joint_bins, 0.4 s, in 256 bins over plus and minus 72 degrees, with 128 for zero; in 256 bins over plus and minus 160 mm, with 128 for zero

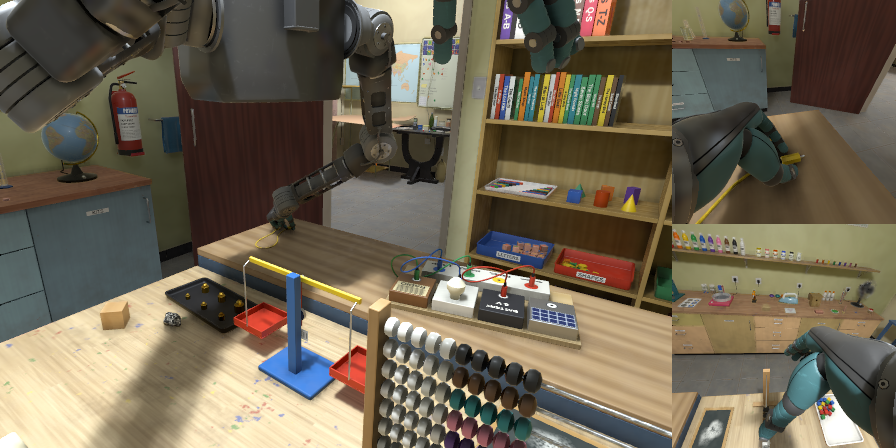R joints 59 46 -36 105 -123 82 -120, 616 -205 565, 10 44 -89, 98 -19 1, 96, tips 15 -12 123, 21 106 124, 4 106 125, -13 107 122. L joints -12 31 -124 74 -151 52 128, -404 329 14, -13 57 -81, 98 20 -1, 12, tips 17 -28 125, 15 -65 126, 6 -44 74, -10 -41 66. Torso joints 570. Base. Camera 801 -549 539, -69 64 -33, 68 74 2

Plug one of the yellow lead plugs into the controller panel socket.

128 128 128 128 128 128 128 255 128 128 128 128 128 128 128 128 128 128 128 128 128 128 128 127 128 128 128 0 128 125 128 129 132 128 128 128 128 128 128 128 128 128 128 128
